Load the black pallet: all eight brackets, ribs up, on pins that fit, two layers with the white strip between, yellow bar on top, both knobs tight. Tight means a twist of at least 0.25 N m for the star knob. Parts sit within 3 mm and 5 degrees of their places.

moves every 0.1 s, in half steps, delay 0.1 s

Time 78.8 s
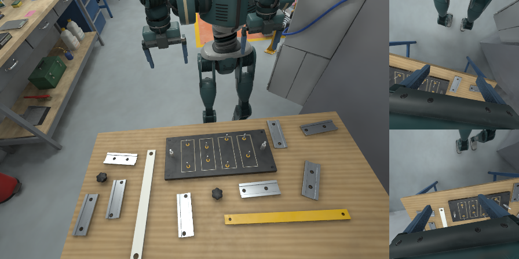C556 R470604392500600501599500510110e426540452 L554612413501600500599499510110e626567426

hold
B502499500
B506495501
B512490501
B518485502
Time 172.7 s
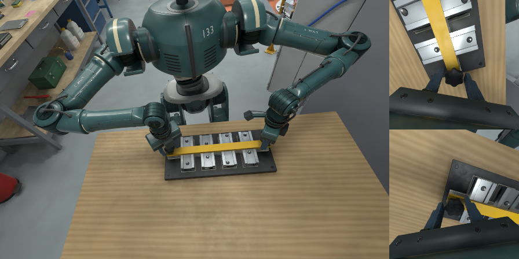C556 R464660336500600501573499569048e389602335 L556659339500600500528500596049e614597385

hold
L500500500
R500500500500502500477 L500500500500502500477
hold
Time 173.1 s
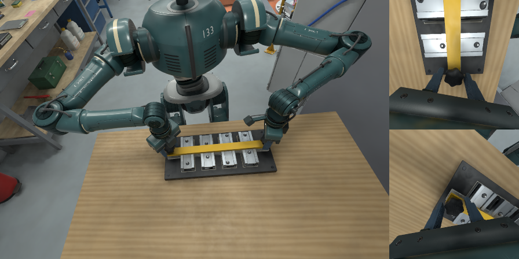C556 R464660335500600501567499574048e389602335 L555659340500600500521500598048e614597385

hold
hold
R500500500500502500500 L500500500500502500500
R500500500500538500500 L500500500500538500500
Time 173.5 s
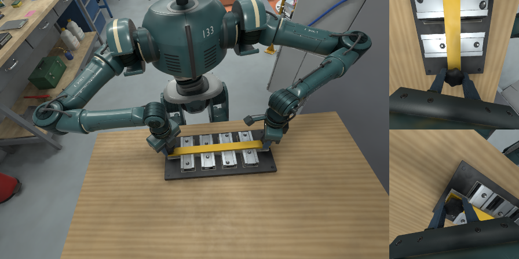C556 R464660336500600501568499573037e389602335 L555659339500600500521500598038e614597385

R500500500500586500500 L500500500500586500500
R500500500500612500500e500504502 L500500500500612500500
R500500500500618500500 L500500500500618500500
R498500500500618502500 L500500500500618500500
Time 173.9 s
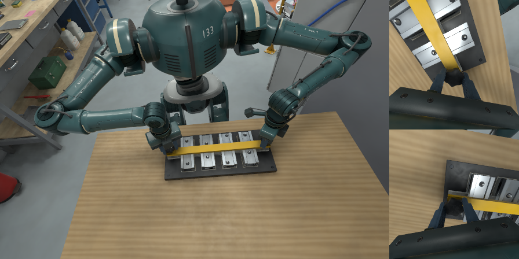C556 R464660336500600501595500531037e389603335 L555659339500600500567500575038e614597385

R498500500500620502500 L500500500500620500500e500492498
R498500500500620502500 L500500500498620500500
R498500500500618502500 L500500500498618500500
R498500500502618502500 L500500500500618502500
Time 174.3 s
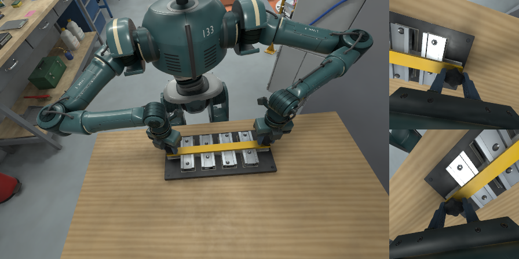C556 R464660336500600501585500447037e389605336 L555659339501600500600499497038e614596384

R498500500502618502500 L500500500500618502500e498492498
R498500500502620502500e502506500 L500500500498620502500
R498500500502620502500 L500500500500620502500
R498500500502618502500 L500500500500618500500
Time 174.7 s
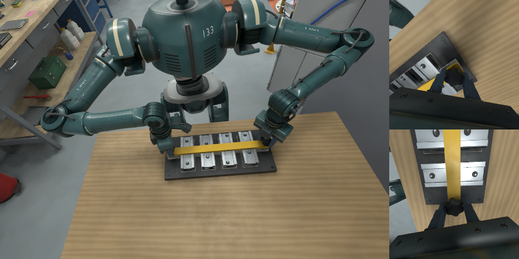C556 R464660335501600501503501400037e389608337 L555659339500600500553500415038e614595384

R498500500502618502500 L500500500500618500500
R498500500502620502500 L500500500500620500500
R498500502502620500500 L500500500498620502500e502490502
R498500502502618500500 L500500500500618502500
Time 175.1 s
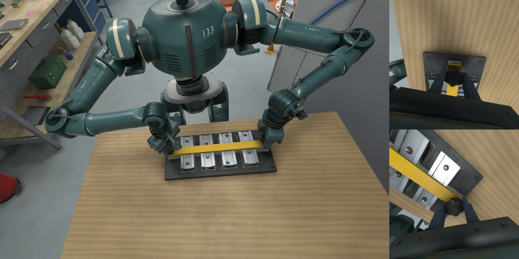C556 R464660335500600501433501426037e389611337 L555660339501600500479501402038e614595384

R498500502502618500500e502510504 L500500500498618500500
R498500502502618500500 L500500500498618500500
R498500502502618500500 L500500498498618500500
R498500502502618500500 L500500498498618502500
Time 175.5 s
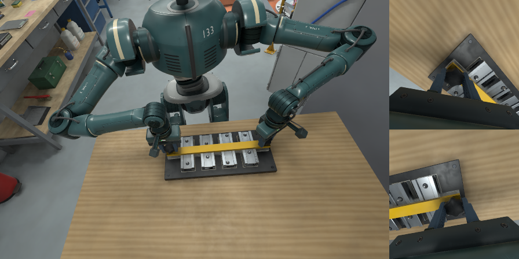C556 R464660335500600501400500504037e389614338 L555660340501600501412501453038e614593384

R498500502502620500500 L500500498498620502500
R498500502502618500500 L500500500498620502500e504492504
R498500502502616500500 L500500500500616502500
R498500500502580500500e504504502 L500500500500580502500
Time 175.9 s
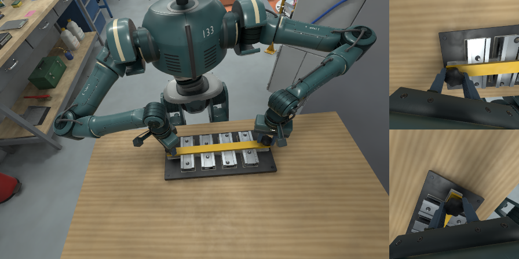C556 R464660335500600501439499579037e390618339 L555660340501600500407501537038e614593383

R500500500502534500500 L500500500500534502500
hold
hold
R498500500502498500515 L500500500500498502515
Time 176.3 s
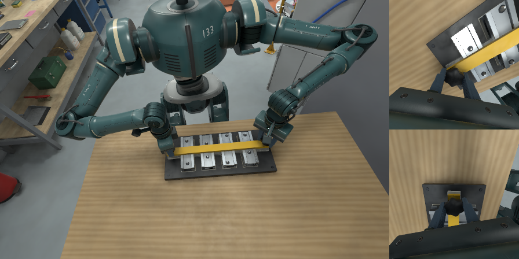C556 R464660335500600501471499596037e390619339 L555660340501600500427500568038e614592383

R498500500502498500511 L500500500500498502511
hold
R502500502500500500500
R502500502500498500500 L500500500500498500500
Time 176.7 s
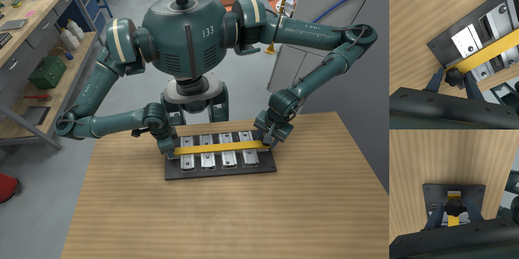C556 R464660335500600502470499595048e390619340 L555660339500600500426500567049e614592384

R500500500500460500500 L500500500500462500500
R500500500500414500500 L500500500500416500500
R500500500500388498500 L500500500502388500500
R500500500500382498500 L500500500502382500500
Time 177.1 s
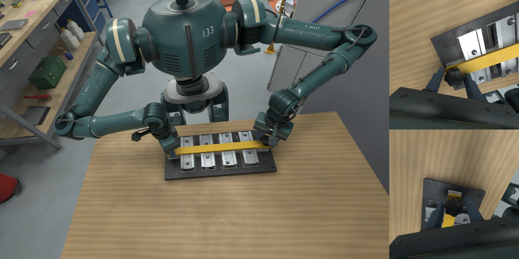C556 R464660335500600501443499582048e390617339 L555660340500600500410500543049e614593384

R500500500500382500500 L500500500500382500500e500498500
R500498500500382500500 L500500500500380500500
R500500500500382498500 L500498498500380500500
R500500500500382498500 L500500500502382500500
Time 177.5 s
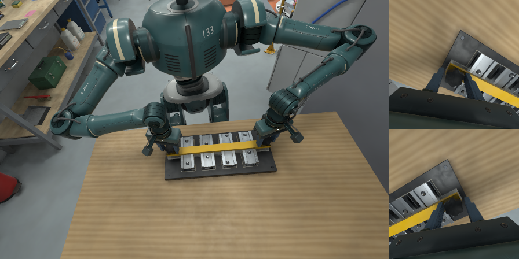C556 R464660336500600501401500510048e389614338 L555660339500600500409500459049e614593384

R500500500500380500500 L500500500502382500500
R500498498500380500500e499480494 L500500500502382500500e498500498
R500500500500382500500 L500500500500382500500
R500500500500382498500 L500500500500380500500
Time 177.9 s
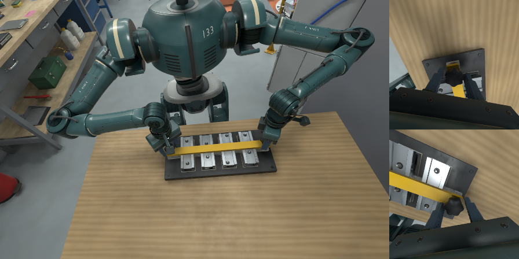C556 R464660335500600501428501430048e389611337 L556660339500600500473500404049e614594384

R500500500500382498500 L500500500502380500500
R500500500500380500500 L500500500502380500500
R500500500500380500500 L498500500502382500500e496500496
R500500500502382498500 L500500500502382500500
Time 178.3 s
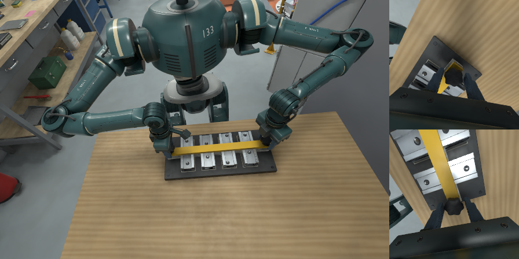C556 R464660336500600501518501402048e389608336 L555660339500600500565500424049e614596384

R500500500502382498500 L500500500500382500500
R500500500500382500500 L500502502500382500500
R500500500498382500500 L500500500500382500500e500502500
R500500500500382498500e500482496 L500500500502382500500
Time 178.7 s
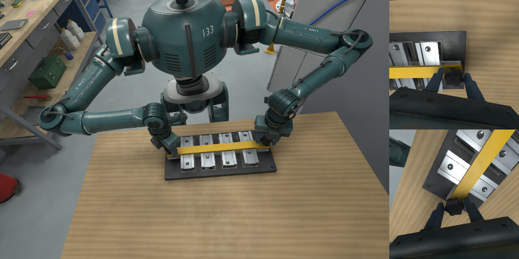C556 R464660335500600502581501442048e389606336 L555660339500600500600500490049e614597385

R500500500502382500500 L500500500502382500500
R500498500500382500500 L500500500502382500500
R500500500500380498500 L500500500500380500500
R500500500500384498500 L500500500500384500500e502500502
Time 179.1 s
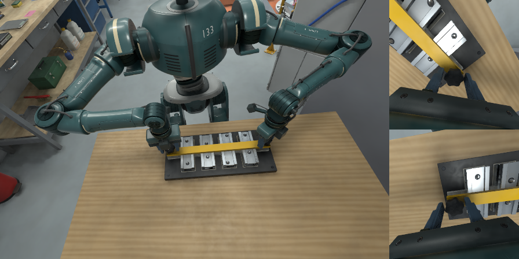C556 R464660336500600501597500525048e389603335 L556660339500600501571499570049e614597385

R500500500500420500500 L500500500500420500500
L500500500500466500500
R500500500500494500500
L500500500
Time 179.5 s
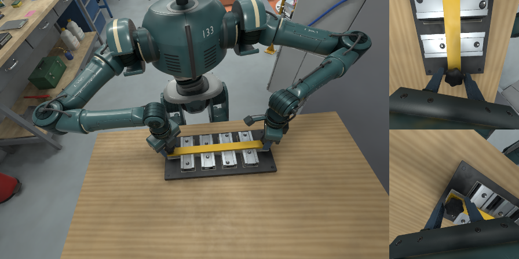C556 R464660336500600501568499573048e389602335 L555660339500600500521500598049e614598385

hold
R500500500500500500477 L500500500500502500477
hold
hold
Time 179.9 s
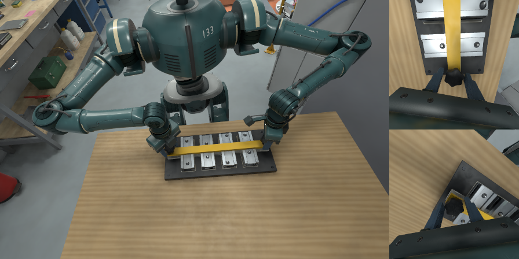C556 R464660336500600501568499574044e389602335 L555660339500600500522500598046e614598385

hold
R500500500500504500500 L500500500500502500500
R500500500500540500500 L500500500500538500500
R500500500500586502500 L500500500500586500500
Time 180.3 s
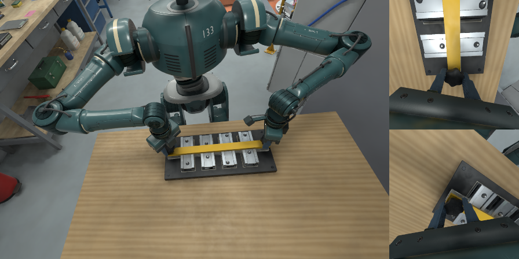C556 R464660336500600501571499571037e389602335 L555660339500600500525500597038e614598385

R500500500500612502500 L500500500500612500500
R500500498500618502500e500506502 L500500500498618500500e500494496
R498500498500620502500 L500500500498620500500
R498500498500618502500 L500500500498618500500
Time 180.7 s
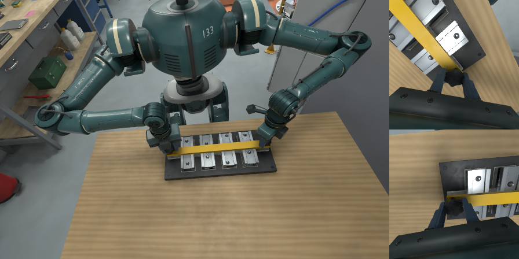C556 R464660336501600501600499509037e388604335 L555660339500600501582499558038e614597384

R498500500502618502500 L500500500498618500500
R498500500502620502500 L500500500498620502500e502490502
R498500500502618502500 L500500500498618502500
R498500500502618502500 L500500500498618502500
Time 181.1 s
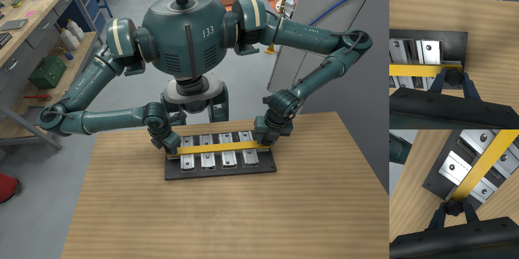C556 R464660336501600501563500422037e388607336 L555660339501600500593500464038e614596384

R498500500502620502500e502506500 L500500500500618502500
R498500500502620502500 L500500500500620500500
R498500500502618502500 L500500500500620500500
R498500500504618502500 L500500500500618502500e500492500
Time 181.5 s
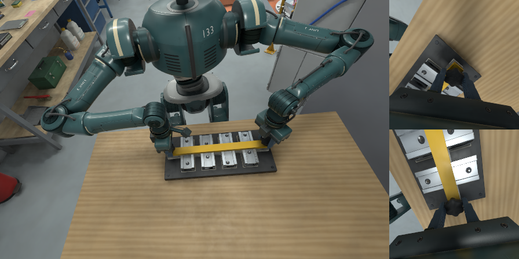C556 R464660335501600500492500400037e389608337 L555660339501600500543500410038e614595384

R498500502504618500500 L500500500500618502500
R498500502502620500500 L500500500498620500500
R498500502502618500500 L500500500498618500500
R498500502502618500500 L500500500498618502500e498494500
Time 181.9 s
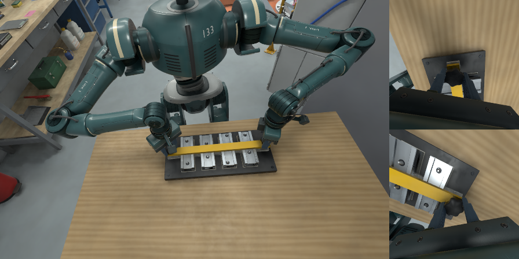C556 R464660335500600500413500451037e389613338 L555660340501600501449501414038e614594384

R498500502502620500500 L500500498498620502500
R498500502502620500500 L500500498498620502500
R498500502502618500500 L500500498498618502500
R500500502502618500500e498514504 L500500500498618502500e502492502
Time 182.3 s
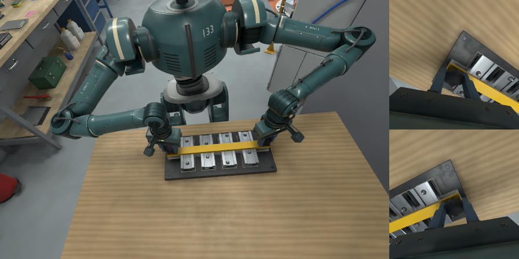C556 R464660335500600501403500525037e390615338 L555660340501600501404501473038e614594384

R500500502502618500500 L500500500500618502500
R500500502500616500500 L500500500500616502500
R500500502500580500500 L500500500500580502500
R500500500500534500500 L500500500500534502500
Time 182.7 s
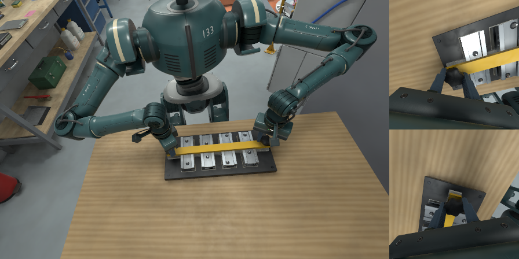C556 R464660335500600501456499590037e390619339 L555660340501600500417501556038e614593383

hold
hold
R500500500500500500514 L500500500500500502514
R500500500500500500511 L500500500500500502511
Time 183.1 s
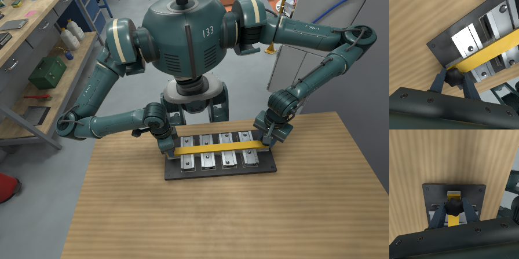C556 R464660335500600501470499595037e390619340 L555660340501600500426501567038e614593383

hold
hold
R500500500500496500500 L500500500500496500500
R500500500500460500500 L500500500500462500500
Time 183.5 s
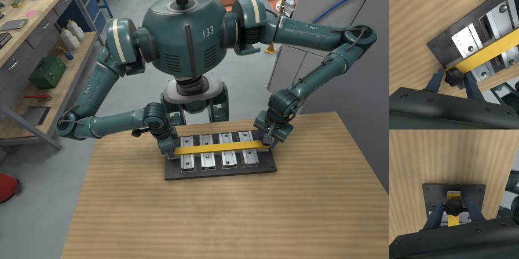C556 R464660335500600501470499596051e390619340 L556660340500600500426500568049e614593384

R500500500500414500500 L500500500500416500500
R500500500502388500500 L500500500500388500500e500500500
R500500500502384498500 L500500500500382500500
R500500500500382498500 L498500500500382500500
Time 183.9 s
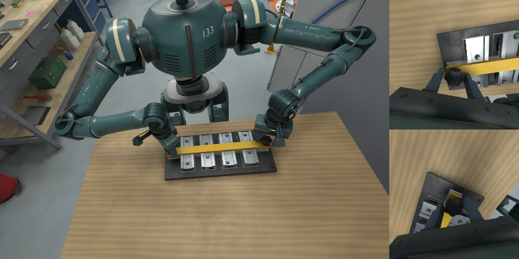C556 R464660335500600501427499568048e390617339 L556660340500600500403500523049e614593384

R500500500500382498500 L500500500502382500500
R500500500500380500500e497480494 L500500500502380500500e502500498
R500500500500382500500 L500500500500380500500
R500500500500382498500 L500500500500382500500
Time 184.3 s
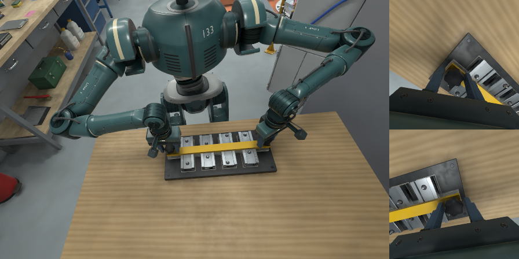C556 R464660335500600502401500488048e389614338 L556660339500600501420501439049e614594384

R500500500500380498500 L500500500500382500500
R500498500500380498500 L500500500500382500500e500500500
R500498500500382498500 L500500500502382500500
R500500500500382500500 L500500500502382500500
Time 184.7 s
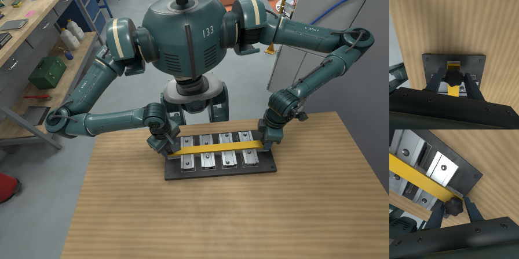C556 R464660335500600502446501416048e389610337 L555660339500600500495500400049e614595384

R500500500500380500500 L500500500500380500500
R500500500500382498500e498482496 L500500500500382500500e500502502
R500500500500382498500 L500500500502380500500
R500500500500382500500 L500500500502380500500
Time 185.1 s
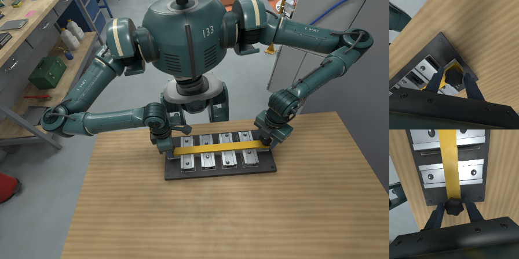C556 R464660335500600501529501404048e389607336 L556660339500600500573500432049e614596384

R500500500500382500500 L500500500500382500500
R500500500500382500500 L500500500500382500500e502500502
R500500500500380498500 L500500500500382500500
R500500500502380498500 L500500500500382500500
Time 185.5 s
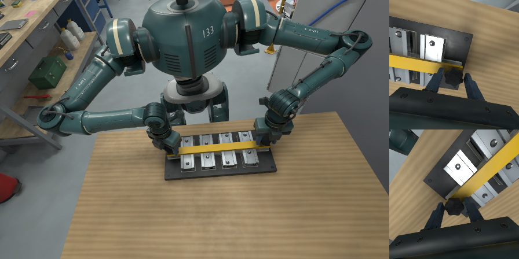C556 R464660335500600501592501460048e389605336 L556660339500600500599500512049e614597384

R500500500500382500500 L500500500500382500500
R500500500500382500500e502484496 L500500500502382500500e502502500
R500500500500386500500 L500500500500384500500
R500500500500420500500 L500500500500420500500
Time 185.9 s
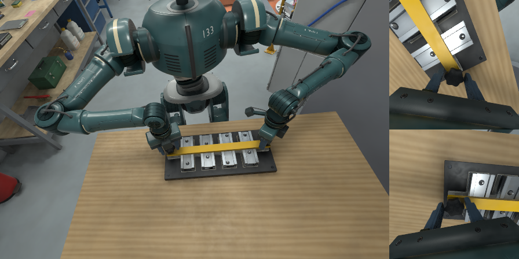C556 R464660335500600501584499555048e389602335 L556660339500600501545499589049e614598385

R500500500500466500500 L500500500500466500500
L500500500
hold
R500500500500502500477 L500500500500502500477
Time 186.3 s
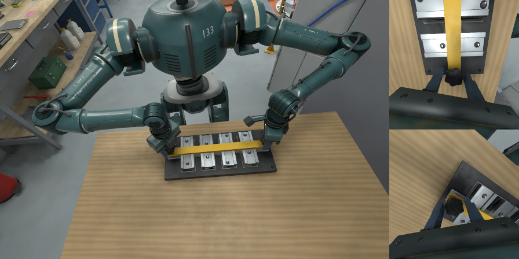C556 R464660336500600501567499574048e389601335 L556660339500600500521500598049e614598385

hold
L500500500
hold
R500500500500504500500 L500500500500504500500
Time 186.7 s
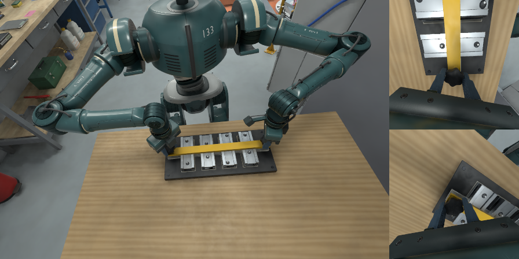C556 R464660336500600502568499574038e389601335 L556660339501600500522500598038e614598385

R500500500500540500500 L500500500500538500500
R500500500500586500500 L500500500500582500500
R500500500500614500500 L500500500500608500500e502494500
R500500500500620502500 L500500500500614502500
